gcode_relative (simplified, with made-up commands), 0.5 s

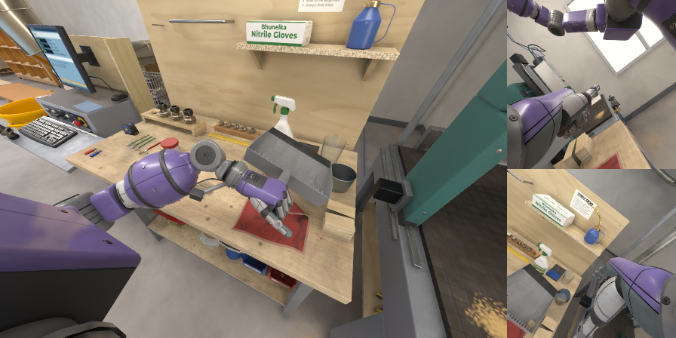R 477 -61 1443, -1 0 -100, 100 0 -1, 96, tips 15 -12 123, 21 106 124, 4 106 125, -13 107 122. L 340 68 1044, 3 -49 -87, 1 87 -49, 0, tips 66 -95 79, 23 -47 57, 5 -39 62, -12 -40 65. Camera 124 36 1397, 67 32 -67, 43 -90 0

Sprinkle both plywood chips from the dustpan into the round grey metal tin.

T2 G91 G1 X4.6 Y-49.5 Z8.2 A-11.1 B6.5 C-1.0 S0.0
